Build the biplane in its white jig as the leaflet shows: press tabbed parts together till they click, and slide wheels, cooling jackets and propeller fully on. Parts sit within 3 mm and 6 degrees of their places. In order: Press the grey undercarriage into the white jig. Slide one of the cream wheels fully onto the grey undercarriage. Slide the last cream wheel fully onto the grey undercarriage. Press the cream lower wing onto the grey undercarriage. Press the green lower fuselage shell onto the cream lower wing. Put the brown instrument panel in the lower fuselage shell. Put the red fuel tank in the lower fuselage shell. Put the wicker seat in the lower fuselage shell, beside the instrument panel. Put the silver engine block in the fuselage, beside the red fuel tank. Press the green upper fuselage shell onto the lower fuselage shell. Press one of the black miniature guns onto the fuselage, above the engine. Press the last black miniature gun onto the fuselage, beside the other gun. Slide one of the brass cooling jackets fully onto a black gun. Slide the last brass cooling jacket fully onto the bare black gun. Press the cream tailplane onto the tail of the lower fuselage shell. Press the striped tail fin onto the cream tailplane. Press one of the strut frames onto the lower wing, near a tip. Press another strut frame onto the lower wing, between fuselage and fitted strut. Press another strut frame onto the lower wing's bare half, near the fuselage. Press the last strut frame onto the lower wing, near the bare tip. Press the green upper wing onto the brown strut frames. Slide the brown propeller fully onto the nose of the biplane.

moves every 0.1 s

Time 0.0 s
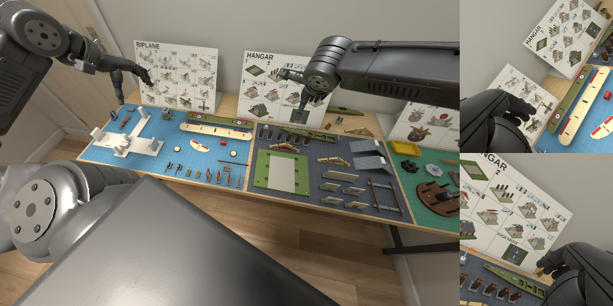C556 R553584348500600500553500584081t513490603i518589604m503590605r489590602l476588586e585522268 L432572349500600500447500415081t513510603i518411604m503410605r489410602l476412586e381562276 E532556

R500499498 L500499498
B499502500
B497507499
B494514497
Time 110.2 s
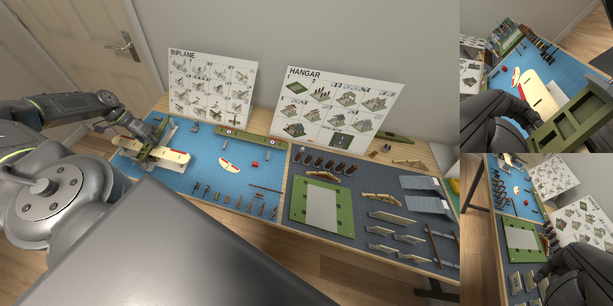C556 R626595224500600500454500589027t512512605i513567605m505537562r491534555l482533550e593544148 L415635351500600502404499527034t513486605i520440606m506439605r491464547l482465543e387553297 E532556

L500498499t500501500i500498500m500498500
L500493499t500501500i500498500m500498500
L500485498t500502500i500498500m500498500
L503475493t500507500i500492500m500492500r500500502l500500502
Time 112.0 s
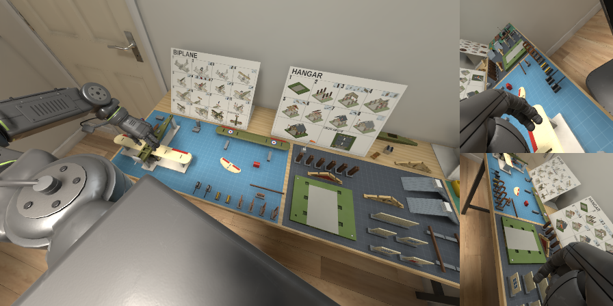C556 R625596225500600500454500589027t512512605i513567605m505537562r491534555l482533550e593544148 L423619338499600502404499527051t513492605i520429606m506430605r492466555l482467550e380550281 E532556

B497515551
L496501501 B496517560
B496517561
B497516555
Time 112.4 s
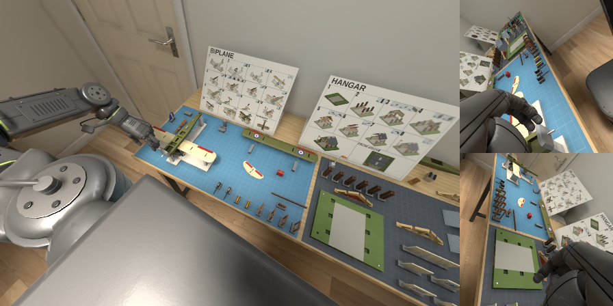C556 R626595224500600500454500589027t512512605i513567605m505537562r491534555l482533550e594544148 L423620338500600502404499527051t513492605i520429606m506430605r492466555l482467550e381550280 E532556

B498512542
B499507524
hold
hold
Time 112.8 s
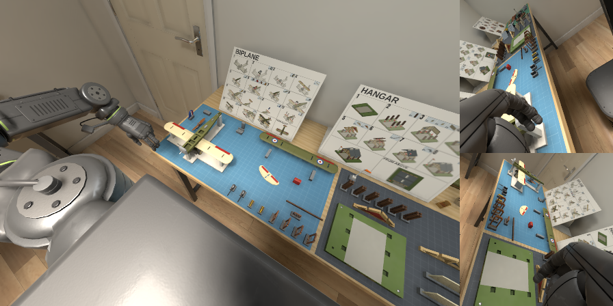C556 R626595224501600500454501589027t512512605i513567605m505537562r491534555l482533550e594544148 L423620338500600502404499527051t513492605i520429606m506430605r492466555l482467550e382550280 E532556

hold
hold
hold
hold
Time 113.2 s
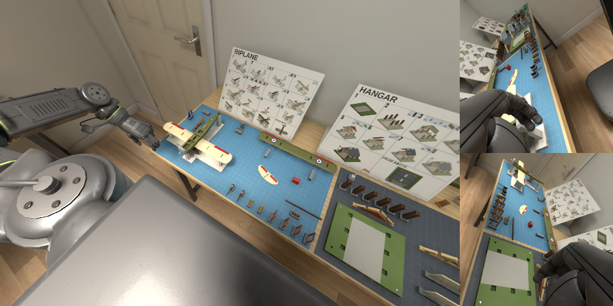C556 R626595225500600500454500589027t512512605i513567605m505537562r491534555l482533550e593544148 L423620338500600502404499527051t513492605i520429606m506430605r492466555l482467550e381550281 E532556

hold
hold
hold
Lt500502500i499497500m499504499
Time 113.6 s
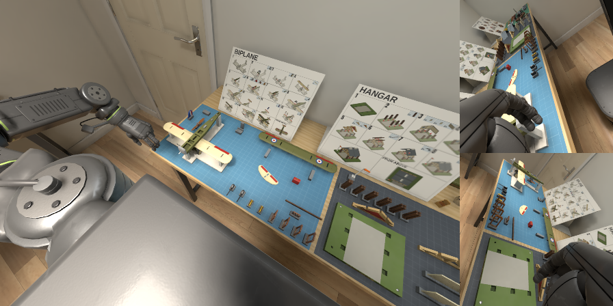C556 R626595225500600500454500589027t512512605i513567605m505537562r491534555l482533550e593544148 L423620338500600502404499527051t513492605i520429606m506430605r492466555l482467550e381550281 E532556

Lt500507500i497491500m498516491
Lt500514500i495486499m499531473
Lt500515499i494486498m500528466
Lt500511498i496491498m501515469
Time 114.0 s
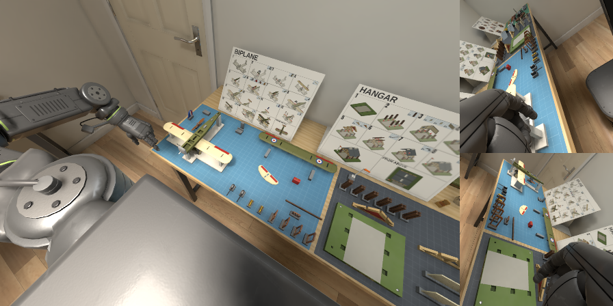C556 R626595225500600500454500589027t512512605i513567605m505537562r491534555l482533550e593544148 L423620338500600502404499527056t512505605i515415605m504459580r492466555l482467550e381550281 E532556

hold
hold
Lm500500497
hold
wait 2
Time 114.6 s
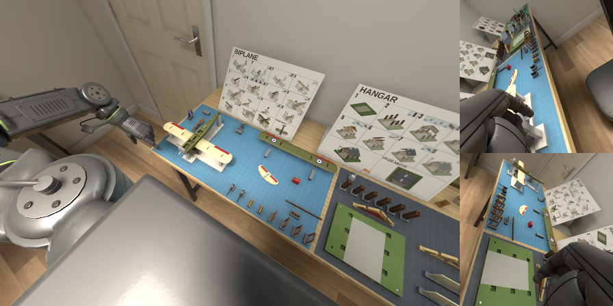C556 R626595225500600500454500589027t512512605i513567605m505537562r491534555l482533550e593544148 L423620338500600502404499527061t512510603i513411604m505463562r492466555l482467550e381550281 E532556

hold
L505500497t500492501i499507501
L513501494500501500500t500487501i499513501
L526504489500502500500t500485501i500516501
L540506484500503500500t500487500i500513500
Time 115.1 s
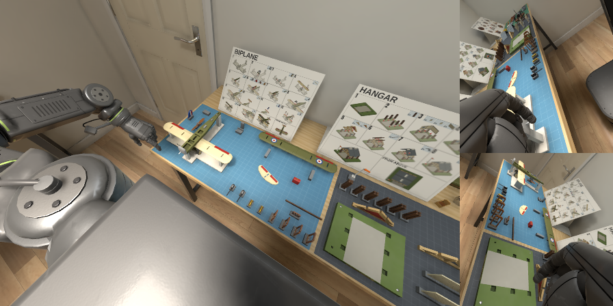C556 R626595225500600500454500589027t512512605i513567605m505537562r491534555l482533550e593544148 L426620337500600502404499528043t512499604i512424605m505463562r492466555l482467550e381550281 E532556

L555508478500503500500t500491500
L566509474500504500500t501487499i501512499m500500499
L572509471500505499500t500498500i500502500m501500500
L575509469499505499500t500498500i500503500
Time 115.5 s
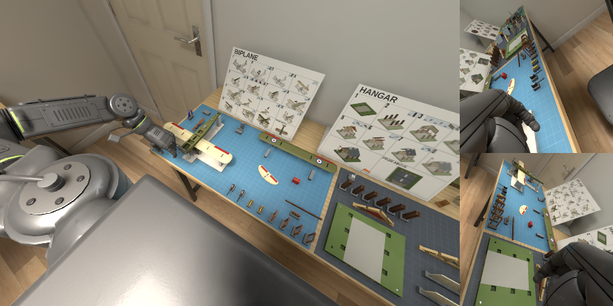C556 R626595225500600500454500589027t512512605i513567605m505537562r491534555l482533550e593544148 L445623330499600502405498532024t513486604i513436605m505463562r492466555l482467550e382549287 E532556

L576510468499505499500t501484497i502516497m500500499r500500499l500500499
L577510468499505499500t500499500i500500501m500500501r500500501l501500500
L577510469500505499500
L577510468500505498500i499491501m500500501r500500501l500500501
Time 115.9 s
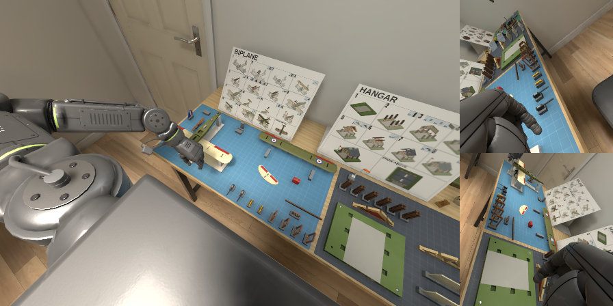C556 R626595225500600500454500589027t512512605i513567605m505537562r491534555l482533550e593544148 L470627320498600501407498537020t513483604i513438606m506463562r492466556l482467550e389551303 E532556

L577509468500505498500e551514564
L577509468500505498500
L577509468500505499500
L577510468500505499500
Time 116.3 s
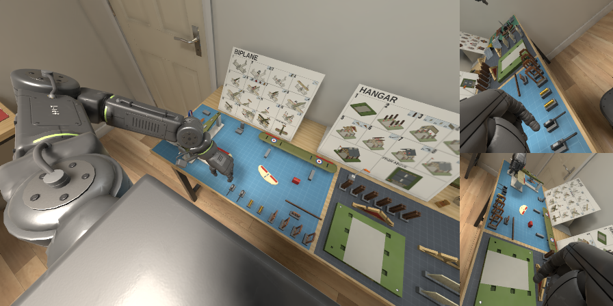C556 R626595224500600500454500589027t512512605i513567605m505537562r491534555l482533550e593544148 L494630310499600501409498542025t513486604i513435605m505463563r492466556l482467550e407556323 E532556

L577510468500504498500
L577510468500504498500
L577509468500504498500e590525525
L577509468500505499500
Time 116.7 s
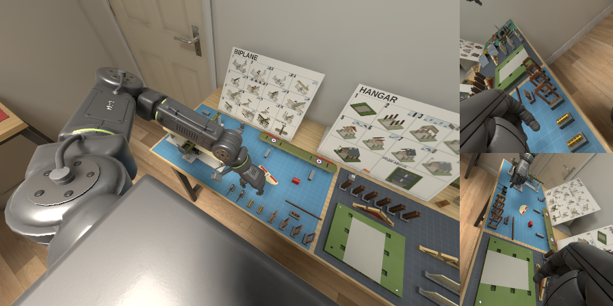C556 R625596224500600500454500589027t512512605i513567605m505537562r491534555l482533550e593543148 L518634301499600501412499547025t513486604i513435605m505463563r492466556l482467550e434563336 E532556

L577509468500505499500
L575510468500505499500
L569509471500504498500
L560507475500503498500
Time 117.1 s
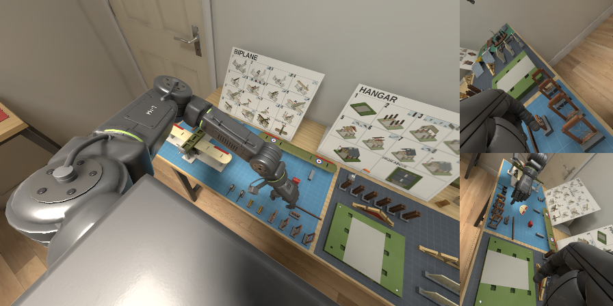C556 R625596224500600500454500589027t512512605i513567605m505537562r491534555l482533550e593543148 L540637292498600500414498551025t513486604i513435605m505463563r492466556l482467550e461570337 E532556

L546505481500502498500
L531503487
L517502493500501499500
hold
